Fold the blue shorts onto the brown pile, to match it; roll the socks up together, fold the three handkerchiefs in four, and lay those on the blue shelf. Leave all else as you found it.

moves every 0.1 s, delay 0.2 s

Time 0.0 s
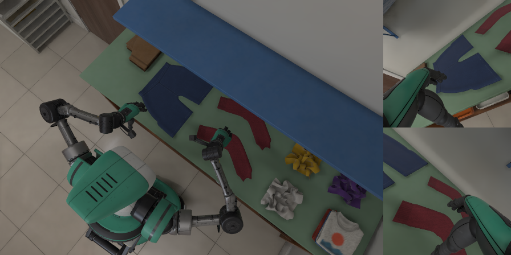C574 R528762311500600500554500584096t515488623i521606624m504606625r487607622l472604602e539759222 L433748335500600500447500415096t515512623i521394624m504394625r487393622l472396602e344733340

hold
B502504499
B506513496
L499500501 B513525493
B519537490
B525547487
B528553485
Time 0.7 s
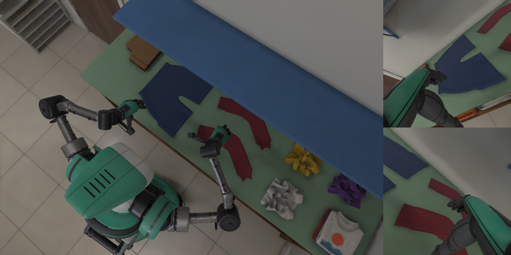C574 R526762316500600501555499584096t515488623i521606624m504606625r487607622l472604602e537759225 L431748341500600501446501416096t515512623i521394624m504394625r487393622l472396602e343733346

B530556484
B529556484
R500499499 B528554485
B524547487
B520538489
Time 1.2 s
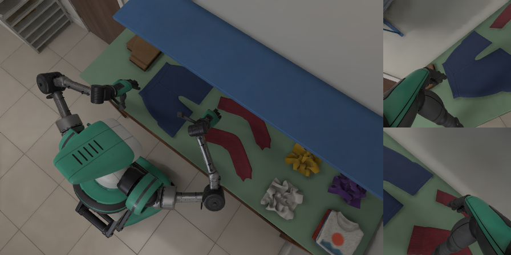C574 R515762337500600500559500581096t515488623i521606624m504606625r487607622l472604602e522759245 L422748367500600500441500419096t515512623i521394624m504394625r487393622l472396602e335733375

B513526493
B507513496
hold
hold
hold
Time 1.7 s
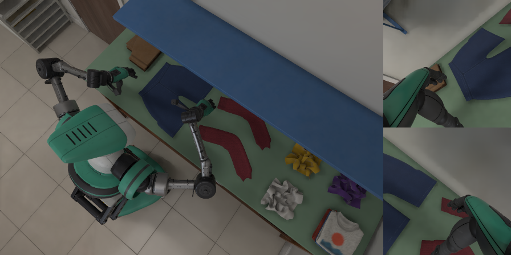C574 R510762348500600500562500579096t515488623i521606624m504606625r487607622l472604602e513759258 L418748381500600500439500421096t515512623i521394624m504394625r487393622l472396602e330733394

hold
R500502505t500501501i500499501m500498500r500498500l500499501 L503505506t500499500i500501500m500502500r500502500l500501501
R502504509t500507501i500493501m500493500r500493500l500495503 L509509511t500493501i500507501m500507500r500507500l500505503
R504507515t500511501i500488501m500488500r500488500l500492504 L515515518t500488501i500512501m500512500r500512500l500508504
R505509521t500515501i500486501m500488500r500488500l500492504 L518519524t500485501i500514501m500512500r500512500l500508504
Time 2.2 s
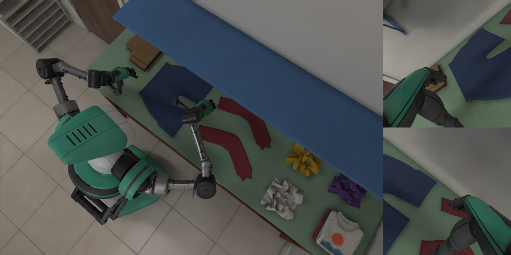C574 R511763348500600500561500579096t515489623i521604625m504605625r487605622l472604603e513759258 L419749382500600500439500421096t515511623i521396625m504395625r488395622l472396603e331733394

R505511524t500513500i500488500m500488500r500488500l501492504 L519522527t500487500i500512500m500512500r500512500l501508504
R505512525t500512500i500489500m500488500r500488500l501492503 L519522527t500488500i500511500m500512500r500512500l501508503
R505512525t500503500i500501500m500499500r500494500l500493502 L519521526t500494500i500504500m500511500r500510500l501511502e507508505
R505512526t500513500i500495500m500497500r500494500l500492501 L519521526t500495500i500505500m500505500r500505500l500505501e508506504
R506512527t500502500i500498500m500497500r500498500l500498500 L520521527t500497500i500502500m500500499r500503500l499504499e509507505
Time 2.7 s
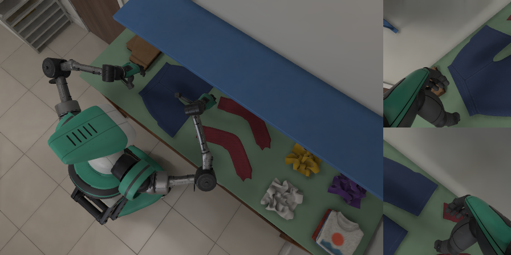C574 R513768359500600500562500579062t515509624i521585626m504586625r488586622l473590609e513761266 L429760394500600500439500421061t515491624i521416626m504415625r488414622l473411609e335738397

R506512528t500502500m500495500r500497500l500497500 L520520527t500486499i500508500m500502500e511507505
R506512528500500499500t500501500i500499500m500499500 L519520526t500499500i500501500m500501500r500501500
R506514528t501517497i500492499m500497499 L519521526t500490499i500506499m500505500
R507513530t500499500i500498500m500498500e494499521 L519520527t500506500i500498500m500501500
R507513531t500495500m500498500 L519519527
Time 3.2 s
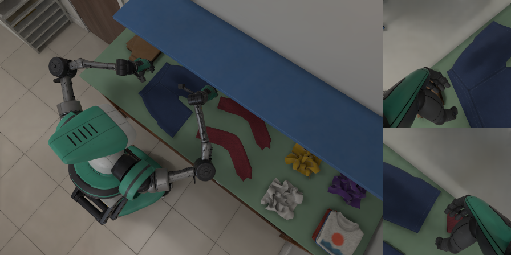C574 R517774374500600499561501579054t515514624i521582626m504583625r488582622l472584609e512763277 L439771408500600500439500421048t515483624i521421626m504419625r488419622l472417609e340741400

R508512534 L520518527m500498500
R509514537 L521518529
R511514540 L522517531500500500500
R511513541 L522517530e521506502
R509515537 L520517526e519505501
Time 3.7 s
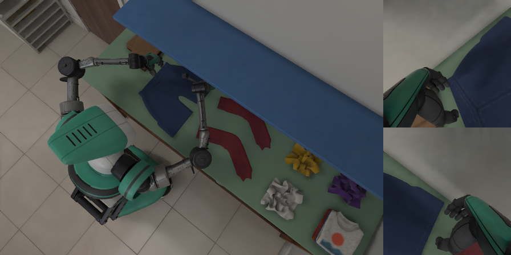C574 R521781391500600499561501579053t515513624i521581626m504581625r488581622l472583609e508763291 L450780422499600500439499421053t515487624i521420626m504419625r488419622l472417609e348745402

R507517532 L517518523e516507501
R506518523 L512520516e511509501
R504518516 L508521511e507509501
R502516508 L504517505e503507501
R500515503 L502515502e501507501
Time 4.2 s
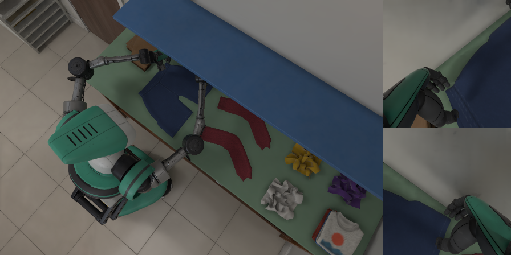C574 R526790408500600499562501579053t515513624i521581626m504581625r488581622l472583609e499763306 L458790434499600499439499421053t515487624i521420626m504419625r488419622l472417609e358749402

R500509501 L501508500e499502500
L500502500e499500500
hold
hold
hold
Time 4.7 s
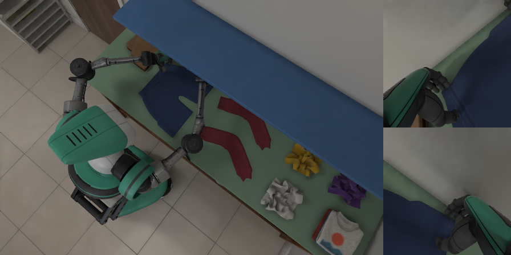C574 R526795409500600500562500579053t515513624i521581626m504581625r488581622l472583609e498765308 L459795435500600500439500421053t515487624i521420626m504419625r488419622l472417609e359751403

hold
hold
R500499499 L500499499
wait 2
R500499500 L500499500
hold
R500500500 L500500500
R500501500 L500501500
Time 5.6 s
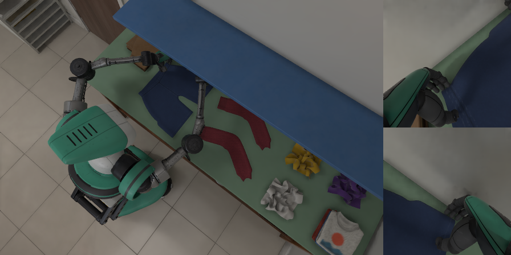C574 R526795409500600500562500579053t515513624i521581626m504581625r488581622l472583609e498765308 L459795435500600500439500421053t515487624i521420626m504419625r488419622l472417609e359751403

R500503499 L500503500
R499503499 L500503499
R500503500 L500503499
R500503500 L499503500
R500504500 L499503500
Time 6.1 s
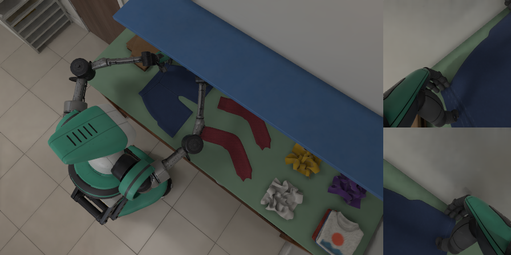C574 R526796409500600500562500579053t515513624i521581626m504581625r488581622l472583609e498766307 L460796435500600500439500421053t515487624i521420626m504419625r488419622l472417609e359751403

R500503500 L500503500
R500503500 L500503500
R499503500 L500503499
R499503499 L500504499
R500503500
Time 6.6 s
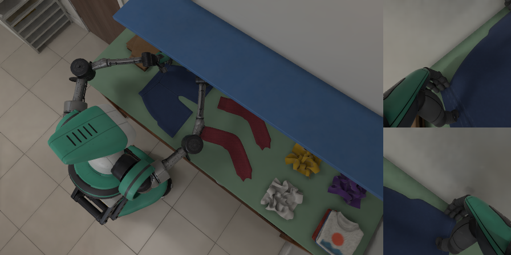C574 R526798409500600500562500579053t515513624i521581626m504581625r488581622l472583609e498767307 L459798435500600500439500421053t515487624i521420626m504419625r488419622l472417609e359752403

R500504500 Lm500500501
L500504500t500500501
Rt500499501
Rt500498501
hold
Rm500499500 Lt500501500i500499499
Rt501497500
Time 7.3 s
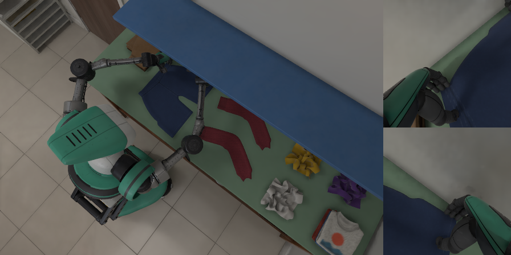C574 R526798409500600500562500579052t515514625i521581626m504582625r488581622l472583609e498767307 L459798435500600500439500421053t515487625i521419626m504419626r488419622l472417609e359752403

Rt500504500i500495500m500495500r500495500l500496500 Lt500496500i500505500m500505500r500505500l500507500
L500504500
Ri500495500m500495500r500495500l500496500 Lm500505500r500505500l500507500
Rt501504500i500494500m500495500r500495500l500496500 Lt500495500i500505500m500506500r500505500l500506500
Rt501505500i500494500m500495500r500495500l500496500 L500504500i500505500m500506500r500505500l500506500
Ri500494500m500495500r500495500l500496500 Li500505500r500505500l500506500
Rt501505500i500493500m500495500r500495500l500496500 Lt500494499i500505500m500506499r500505500l501506500
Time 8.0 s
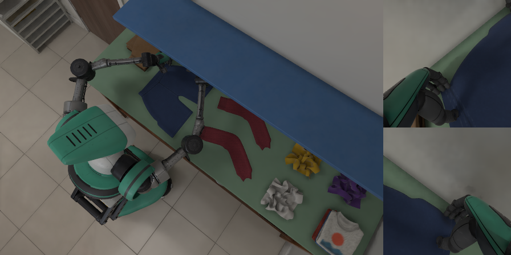C574 R526798409500600500562500579045t514515625i521575626m504576625r488575622l472578609e498767307 L459798435500600500439500421048t515486625i521424625m504422626r488425622l472426609e359752403

Rt501506500i500493500m500495500r500495500l500496500 Lt500493499i500505500m500506499r500505500l501505500
Ri500493500m500495500r500495500l500495500 Lt500498500i500506500m500506500r500505500l500505500
Rt501502500i500493500m500495500r500495500l500495500 Li500506500m500505500r500505500l500504500
Ri500493499m500495500r500495500l500495500 Li500507500m500505500r500505500l500504500
Ri500492499m500495500r500495500l500495500 Li500508499m500506499r500505500l500504500
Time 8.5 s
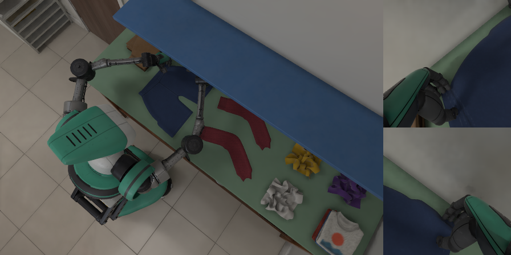C574 R526798409500600500562500579036t514516625i521565626m504569625r488567622l472572609e498767307 L459798435500600500439500421040t515483624i521429626m504428625r488433622l473435609e359752403

Ri500493500m500495500r500495500l500494500 Li500507499m500506499r500505500l500504500
R501503500i500494500m500495500r500495500l500494500 Li500503499m500506500r500505500l500504500
Ri500493500m500494500r500494500l500494500 Lm500505500r500505500l500504500
R501504500i500492498m500494499r500494500l500494500 Lm500506500r500505500l500504500
Ri500492498m500494500r500494500l500494500 Lt500494499i500502499m500502499r500499500l500499500
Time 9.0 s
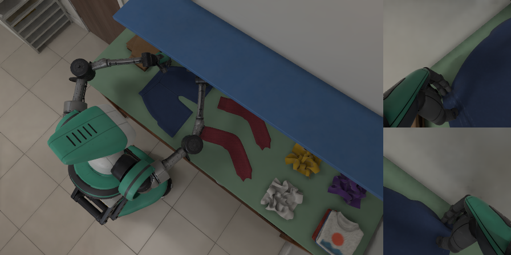C574 R526798409500600500562500579029t515515625i521556626m504562626r488559622l472563609e498767307 L460798435500600500439500421035t515484625i521434626m504434626r488441622l472441609e359752403

Rm500494499r500494500l501494500 Lt501479496i500510498m500506498l500496500
Rm500495500r500494500l501494500 Lt503464489i499518494m501510495
Rm500494500l500494500 Lt505458483i499522492m501513495l500498500
Rm500495500r500497499 Lt504470486i499518493m500512496r500503500l500502500
R500504500i500499500m500494500 L500503500t503477489r500504500l500504500
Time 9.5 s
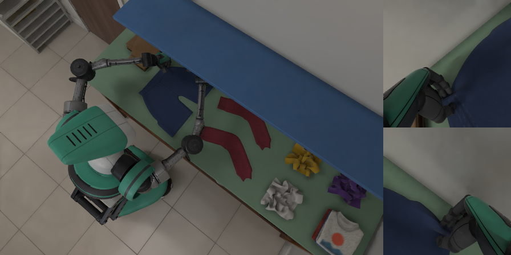C574 R526798409500600500562500579020t515516625i521547625m504553625r488549622l473552610e498767307 L459798435500600500439500421002t516460620i520444623m504441623r488442622l472440609e359752403

Rt501517498i499498499m500497498r500499500 Lt503477488i499518493m500510497r500504500l500504500
R500505500t502534492i498489495m501493496 L499504501t503475487i500520492m501511496r500504500l500504500
Rt504546483i497482490m501489493 L499505501t504474487i501521492m501512496r500504500l500504500
Rt504542481i498482490m501489495 Lt505473486i503522491m501512496r500504500l501504500
Lt504472485i501522490m501512495r500504500l501503500
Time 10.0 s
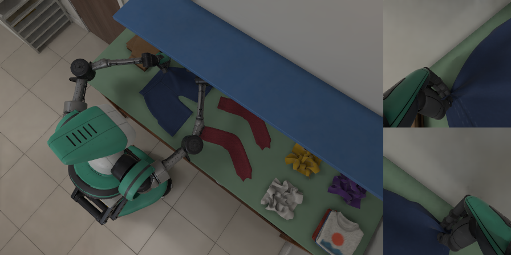C574 R526798409500600500562500579004t516527624i520543623m504548624r488547622l472549610e498767307 L460798434500600500439500421000t515458620i516444624m504444624r488446622l472444609e359752403

Rt505541480m502491496 Lt502471484i498523490m501512495r500504500l500503500
R501505500 L500505499t503470484l500503500
Rt504542479 Li499524489m501512495
Lt503468483i499525489
Lm502513494
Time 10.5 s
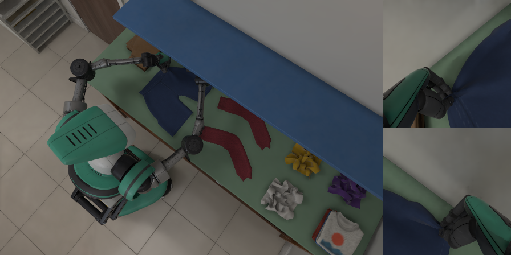C574 R526798409500600500562500579000t516530624i521545624m504544624r488547622l472549610e498767307 L460798435500600500439501421000t517459621i520446625m503448625r488453622l472450609e359752403

L500505500t503467482i498526488
L500505500t503466481i498526487m503513494
R501504500 L500505500t503465481i497527487
hold
R501505500 Li497527487
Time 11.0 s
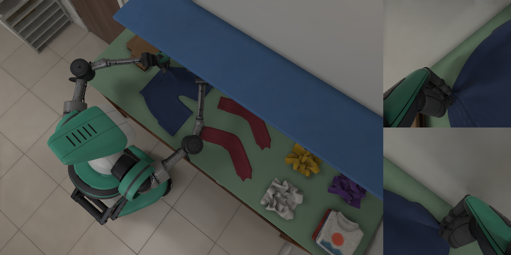C574 R526798409500600500562500579000t516530624i521545624m504544624r488547622l472549610e498767307 L459797435500600500439500421000t518460622i521446626m504450626r488453622l473451609e359752403

L500505500t502465480m499514493
L500504500
Lm500514492
Lt503464479i497528486
L500505500m502513493
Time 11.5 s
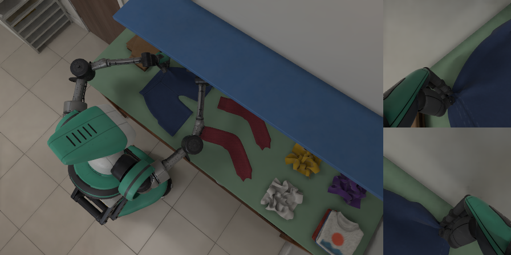C574 R526798409500600500562500579000t516531624i521545624m504544624r488547622l472549610e498767307 L459797435500600500439500421000t518459623i521446627m503451626r488453622l473451609e359752403

hold
hold
R501504500
hold
R501505500
hold
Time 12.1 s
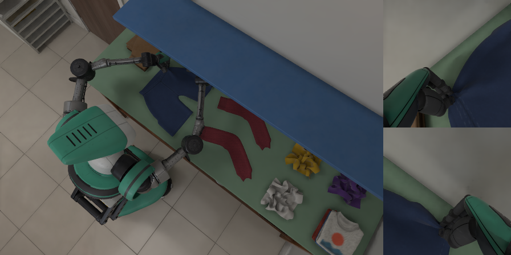C574 R526798409500600500562500579000t516531624i521545624m504544624r488547622l472549610e498767307 L459797435500600500439500421000t519459623i522446627m505451626r488453622l473451609e359752403

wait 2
R500499499500500500500 L499501499500501500500
R499492498501500499500 L498497497
R497482496 L497492495501500499500
R495474493502500498500 L495486493502500498500
R494471490502500498500 L494484493502500498500
R493473490503500498500 L494486493502500498500
R493475490503500499500 L495488493502500498500
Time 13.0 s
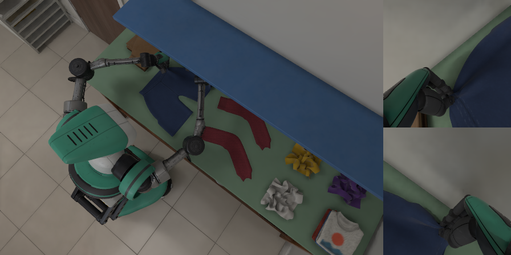C574 R525791407502600502561497579000t516531624i521546624m504544624r488547622l472549610e500765304 L458793433502600502438503421000t519459623i522446627m505451626r488453622l473451609e356751403

R491475488502500499500 L495489493502500498500
R490475486502500498500e507491488 L494489493502500498500
R488475485502500498500e507491487 L494490492502500498500
R487477484502500498500 L494490491503500499500
R487480482502500499500 L493492491503500499500
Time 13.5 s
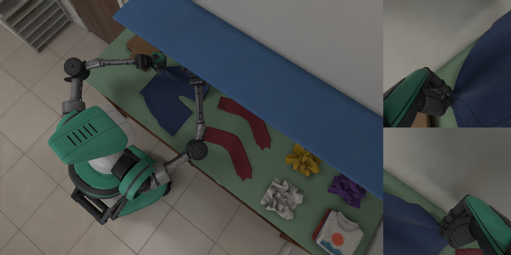C574 R520777401506600507561491578000t516531624i521546624m504544624r488547622l472549610e504761298 L455787430506600506439509422000t519459623i522446627m505451626r488453622l473451609e351749403

R487483482502500499500 L493493492502500498500
R486485482502500499500 L493493491502500498500
R485487481502500498500 L492494490502500498500
R485488479502499498500 L492494489502500499500
R484490478502499499500 L491495489502500499500e490496498
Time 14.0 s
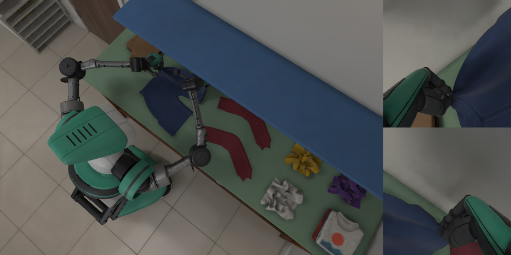C574 R514769393509599511561486578000t516531624i521546624m504544624r488547622l472549610e507761292 L452784426509599510439514422000t519459623i522446627m505451626r488453622l473451609e347749402

R483491478501500499500 L492496489502500499500
R484492479501500499500 L492497489502500498500
R485494481501500499500e505497486 L493498490
R489497485501500500500t504541479 L494498492501500499500
R492498489 L496499495
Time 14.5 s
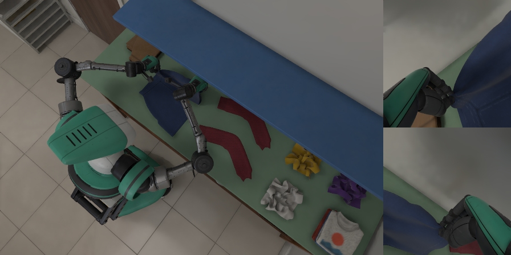C574 R506763383512598515560481577000t516531624i521546624m504544624r488547622l472549610e510761285 L448781420512598514439519423000t519459623i522446627m505451626r488453622l473451609e342748402

R496499494500500500500 L498499497
hold
hold
hold
hold
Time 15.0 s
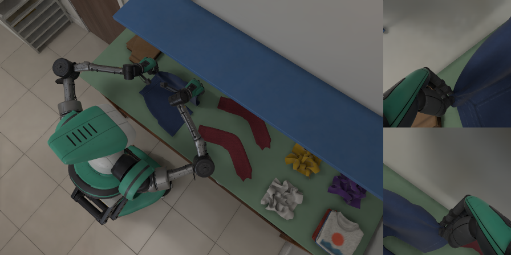C574 R502762378513598516560479577000t516531624i521546624m504544624r488547622l472549610e511760281 L446781418513598515440520423000t519459623i522446627m505451626r488453622l473451609e340748401

hold
hold
R500499501 L500500501
R502499503 L501500503 B497500500
R503499505 L503500505 B495500499
R504499505 L504499505 B492500499
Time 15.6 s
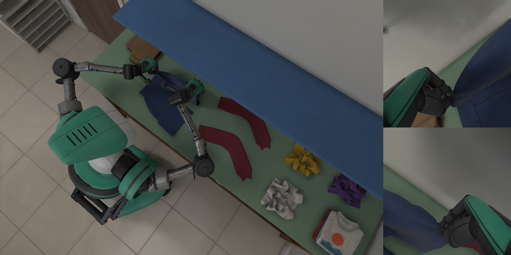C574 R502762378513598516560480577000t516531624i521546624m504544624r488547622l472549610e511760281 L447781418513598515440520423000t519459623i522446627m505451626r488453622l473451609e340748401

R505498507 L505498507501500500500 B491500500
R507500510 L507500509 B488500500
R508499511 L508500512 B487501499
R509500512 L509500512e509498501 B485501499
R509499512 L509499512e507496500 B484500499
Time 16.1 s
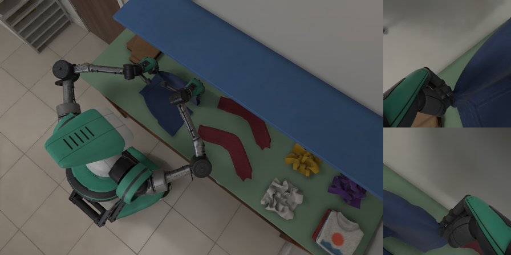C574 R503763379512598515560480577000t516531624i521546624m504544624r488547622l472549610e508760281 L447781418512598516439520423000t519459623i522446627m505451626r488453622l473451609e340748399

R510500513 L509499513 B484500500
R510497512 L510498513 B484500499
R509502514 L508501514 B484500499
R510501514 L509501513 B484500499
R509499512 L509499511 B486501500
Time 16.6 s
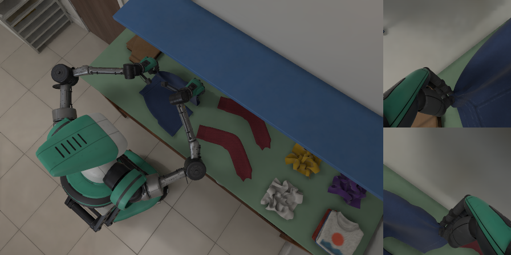C574 R503762378512598515561480577000t516531624i521546624m504544624r488547622l472549610e501759278 L447781419512598515439520423000t519459623i522446627m505451626r488453622l473451609e340747393

R507499510 L507500510 B487501500
R506499509 L506499509 B488500499
R506500507 L505500508 B490500499
R505499504501499500500 L505499505 B493500500
R502499504 L503499504 B496500500
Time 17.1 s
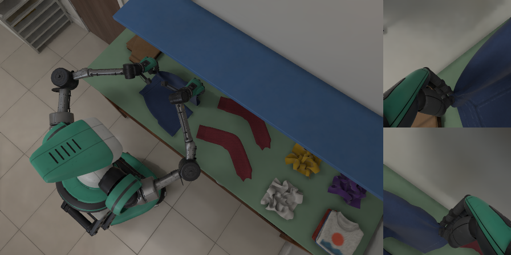C574 R503763379513598515561480577000t516531624i521546624m504544624r488547622l472549610e494759277 L447781419512598515439520423000t519459623i522446627m505451626r488453622l473451609e340748388

hold
hold
hold
hold
hold
hold
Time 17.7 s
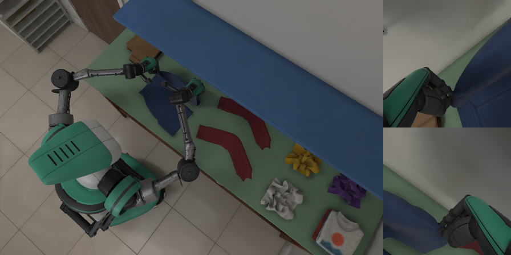C574 R503763379512598516560480577000t516531624i521546624m504544624r488547622l472549610e493758276 L447781419513598516439520423000t519459623i522446627m505451626r488453622l473451609e341748386

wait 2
R496498495 L498498497501500499500
R491496489501500499500 L495497494502500499500
R486494482 L492496490503500498500
R483495478501500499500 L490496487503500497500
R482496476501500499500 L489497487504499497500
R482498476501500499500 L490498487504499497500
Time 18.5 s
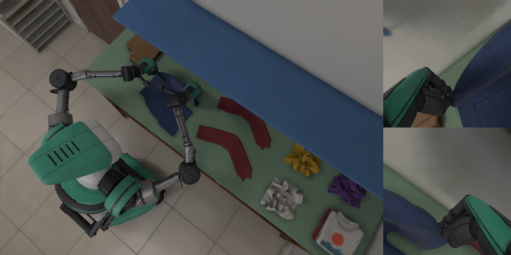C574 R498761373514597518560478577000t516531624i521546624m504544624r488547622l472549610e495759272 L445780416515597519440525424000t519459623i522446627m505451626r488453622l473451609e336748386

R482500477501500499500 L491500487504500498500
R482503478e505501484 L491502488503500498500
R483507477 L491504488503500497500
R484510477 L490505488503500497500
R484515478500500500500 L491507488504500497500
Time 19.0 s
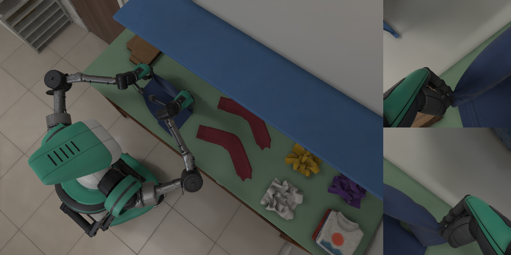C574 R490761362516597520560475576000t516532624i521546624m504544624r488547622l472549610e497761265 L440780410520595525442532425000t519459623i522446627m505451626r488453622l473451609e331749386

R484516479 L492508489504500498500e490503499
R484519479 L492509489503500498500e490503499
R485519480 L492509489503500498500e491505499
R487519482500500500500 L492509490503500497500e491505498
R487519484 L493509491503500497500
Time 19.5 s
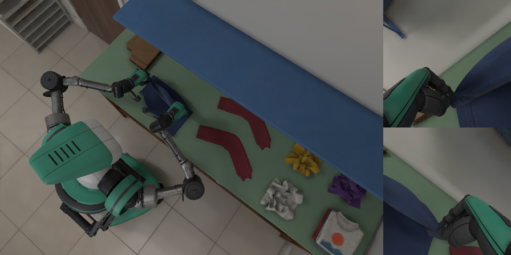C574 R481770352516597520560474576000t516532624i521546624m504545624r488547622l472549610e499765257 L436784405524592531443540428000t519459623i522446627m505451626r488453622l473451609e326752385

R488521484 L493510491503500498500
R489524485 L493512492503500499500
R491524487 L494511493503500498500
R491524488 L495510493502500498500
R492523489 L495509493502500498500
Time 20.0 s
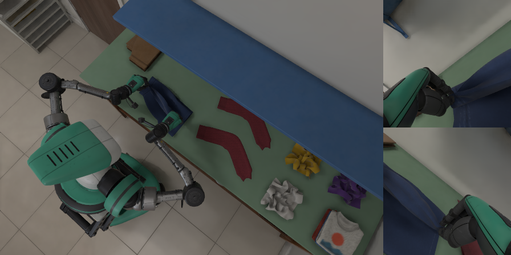C574 R475781344516597520560474576000t516532624i521546624m504545624r488547622l472549610e499768249 L433789401528589536445546430000t519459623i522446627m505451626r488453622l473451609e322755385

R493521491 L496509494502500499500
R495517493 L497507496502500499500
R497512495 L498505497
R499506497
R499502499
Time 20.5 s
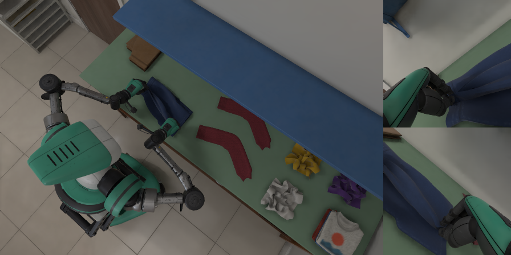C574 R472792339516597520560474576000t516532624i521546624m504545624r488547622l472549610e499773244 L431793398531587539447550432000t519459623i522446627m505451626r488453622l473451609e320758384

hold
hold
R502500502500499500500 L500500501
R504501505
R505502506e501498501 L500500501
R504502506 L500500501500500499500
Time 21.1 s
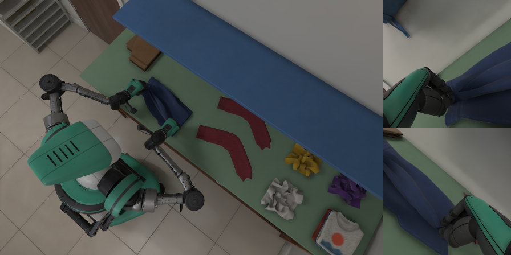C574 R472793340516597520559474576000t516532624i521546624m504545624r488547622l472549610e498773243 L431794398531587539447550432000t519459623i522446627m505451626r488453622l473451609e320758384

R503501504
hold
hold
L500500500
hold
hold
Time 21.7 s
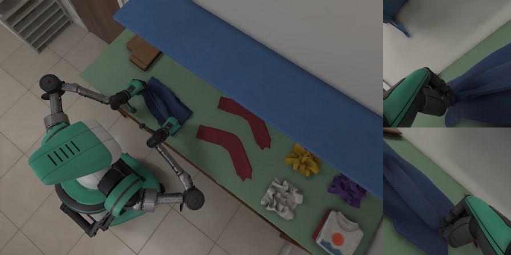C574 R474794342516597520559474576000t516532624i521546624m504545624r488547622l472549610e499773244 L431794398531586539447550432000t519459623i522446627m505451626r488453622l473451609e319759384

hold
L499500500
R499500500
hold
L500500500
hold
Rt504540480i497480489m501492495r500501500 Lt502466481i496528487m500513492
Rt502527489i499493496m500502499r499509501l499506501 Lt500479490i498515493m499502496r499492501l498492502
Rt500503498i500514501m499518501r499521501l498518501 Lt497505500i499494499m499489499r499481501l498483502
Rt499487501i500527501m499530503r499524501l500524500 Lt496522502i499485499m500476502r499473500l499477500
Rt498481502i499526500m500524501r501516499 Lt496527502i499481499m501480500r500480499l501480499
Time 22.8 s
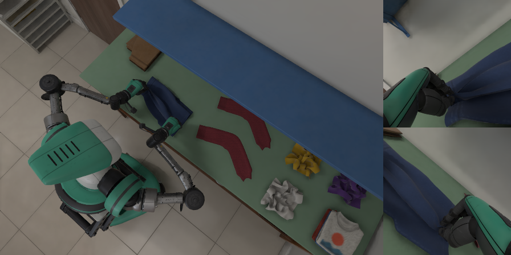C574 R473794342516597520559474576000t517533624i522549625m504548625r487552622l471553610e499773244 L431794398531586539447550432000t519458623i522445627m504450625r487449622l471447610e319759384

Rm501515499r501509499 Li500482499m500484499r501489499
R500499500t499494500i500506500m500504499r501506499l501506499 Lt500508500i500491499m500492499r501496499l502494499
Ri500501500 Lt500501500i500498500m500496500
hold
Lt501500500l500499500
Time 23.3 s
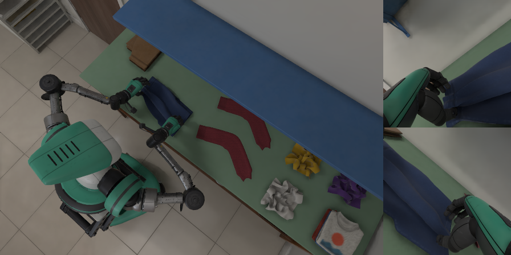C574 R473794342516597520559474576044t515518625i521576625m504576625r488575622l472576610e499773244 L431794398531586539447550432044t515483624i521424625m504424625r487424622l472423609e319759384

Rl500501500
hold
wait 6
R501496502499498501500 L502496501498502502500t500500501
R502491505497496503500 L504492501496504504500e500491500
R504485508495493504500 L507488502494507506500e503486499
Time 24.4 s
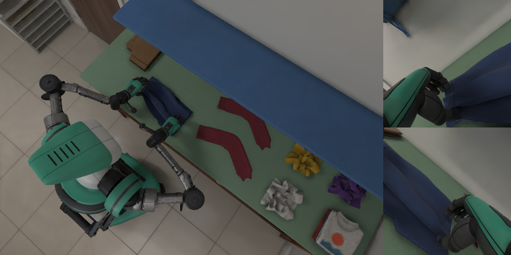C574 R473794342516597520559474576043t515518624i521576625m504576626r488576622l472578609e499773244 L431794398531586539447550432043t515482624i521424626m504424625r487424621l473422609e319759384

R504483510494491504500 L509487501492509508500
R503487511493491504500 L510488499491510509500t500500499
R501494511492491504500 L510493497491510510500
R502498511492491504500 L511495496492509510500
R502499511492490503500 L512495494492509511500
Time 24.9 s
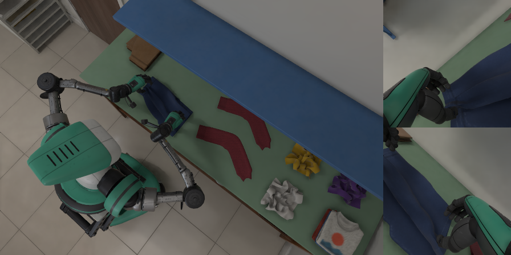C574 R475788346508599513550485585043t515518624i521576625m504576626r488576622l472578609e499770247 L434789398525594526433535434043t515482625i521424626m504424625r487424621l473422609e321753384

R501500510492490503500 L512496493492509511500
R500499510492491502500 L512497493493509511500
R500499510493491502500 L512498492493509511500
R500500510493491502500 L513498492493509511500
R500500509492491503500 L513499492492509511500
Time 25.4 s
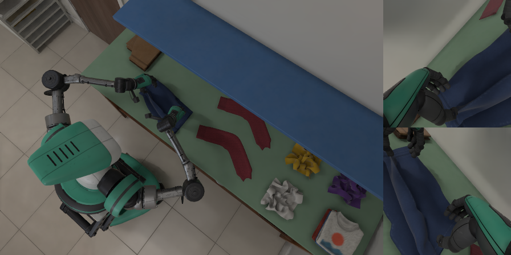C574 R475788351501600499536501593043t515518624i521576625m504576626r488576622l472578609e498769255 L440788394508599509419512443043t515482624i521424626m504424625r487424621l473422609e330749386

R499500508492491503500 L512499492492509512500
R498500507492491503500 L511500493493509511500
R496501506493491502500 L509500493493509510500e525496498
R495506503495494501500 L505506492495506507500e516496498
R494512500 L501512492e506502500
